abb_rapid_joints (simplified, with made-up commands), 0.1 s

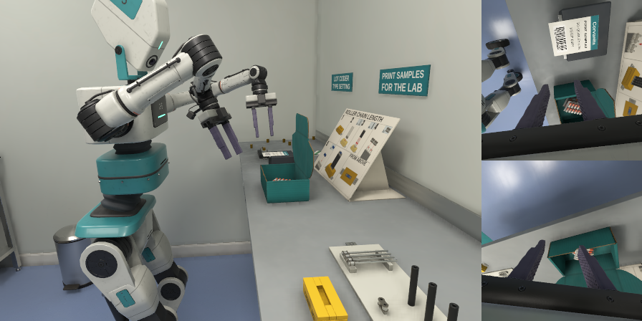R joints 120 0 -100 109 -84 92 -45, 385 2 155, 40 -24 -88, 50 86 0, 66. L joints 101 48 -84 87 105 -92 -49, 519 223 181, 6 -24 -97, 100 0 6, 50. Torso joints 369. Base. Camera 401 -1039 389, 1 97 -24, 100 -2 -4
T_ROB_R: MoveAbsJ [119.6,0.5,-99.9,108.6,-84.2,92.2,-45.4], v10, fine, tool0;
T_ROB_R: g_MoveTo 66.1;
T_ROB_L: MoveAbsJ [100.6,47.9,-84.2,86.7,105.1,-92.2,-49.1], v10, fine, tool0;
T_ROB_L: g_MoveTo 49.8;
Set_torso [368.6];
Set_base [0.0,0.0,0.0];

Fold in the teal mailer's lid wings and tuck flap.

T_ROB_R: MoveAbsJ [119.7,2.6,-99.4,109.6,-84.3,91.5,-45.1], v100, fine, tool0;
T_ROB_L: MoveAbsJ [100.6,46.7,-84.2,85.0,104.9,-92.3,-49.6], v80, fine, tool0;
Set_base [-0.2,0.0,0.0];
